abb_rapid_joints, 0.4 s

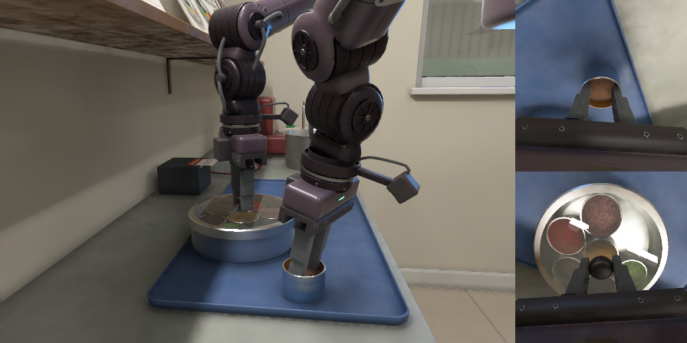R joints 76 -3 -107 50 -69 0 114, 531 14 79, 0 -1 -100, -51 86 0, 31. L joints 79 44 -122 105 -42 -22 114, 420 172 47, 18 -10 -98, 50 87 0, 28. Torso joints 845. Base. Camera 423 607 280, 13 -96 -24, -99 -13 -1
T_ROB_R: MoveAbsJ [76.3,-2.6,-107.4,50.2,-68.6,-0.4,114.4], vmax, fine, tool0;
T_ROB_R: g_MoveTo 30.6;
T_ROB_L: MoveAbsJ [79.4,44.4,-122.1,105.0,-41.6,-22.4,113.5], vmax, fine, tool0;
T_ROB_L: g_MoveTo 28.4;
Set_torso [845.5];
Set_base [0.0,0.0,0.0];

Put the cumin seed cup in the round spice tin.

T_ROB_R: MoveAbsJ [78.8,-1.5,-107.9,53.8,-69.3,1.0,116.8], vmax, fine, tool0;
T_ROB_R: g_MoveTo 0.1;
T_ROB_L: MoveAbsJ [83.9,47.7,-119.5,110.9,-48.0,-21.5,116.7], vmax, fine, tool0;
T_ROB_L: g_MoveTo 32.1;
Set_base [0.1,0.1,0.0];
